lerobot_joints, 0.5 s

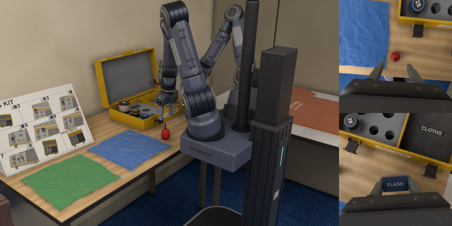R joints 14 32 20 136 -101 23 73, 378 -151 82, 31 14 -94, 40 -91 0, 58. L joints -39 26 -15 132 -29 30 51, 319 99 128, 8 0 -100, 2 -100 0, 65. Torso joints 504. Base. Camera -681 1276 778, 59 -71 -38, -77 -64 0
{"right_j1.pos": 13.7, "right_j2.pos": 31.5, "right_j3.pos": 20.5, "right_j4.pos": 135.6, "right_j5.pos": -100.8, "right_j6.pos": 22.9, "right_j7.pos": 73.0, "right_grip.pos": 53, "left_j1.pos": -38.8, "left_j2.pos": 26.1, "left_j3.pos": -14.8, "left_j4.pos": 132.0, "left_j5.pos": -28.8, "left_j6.pos": 30.1, "left_j7.pos": 51.4, "left_grip.pos": 59, "t1.pos": 503.7, "forward.pos": 0.0, "left.pos": 0.0, "turn_left.pos": 0.0}

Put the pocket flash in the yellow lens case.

{"right_j1.pos": 8.2, "right_j2.pos": 31.2, "right_j3.pos": 24.1, "right_j4.pos": 120.7, "right_j5.pos": -68.6, "right_j6.pos": 31.2, "right_j7.pos": 51.7, "right_grip.pos": 50, "left_j1.pos": -38.7, "left_j2.pos": 26.1, "left_j3.pos": -14.8, "left_j4.pos": 131.9, "left_j5.pos": -28.8, "left_j6.pos": 30.0, "left_j7.pos": 51.3, "left_grip.pos": 59, "t1.pos": 503.7, "forward.pos": 0.0, "left.pos": 0.0, "turn_left.pos": 0.0}
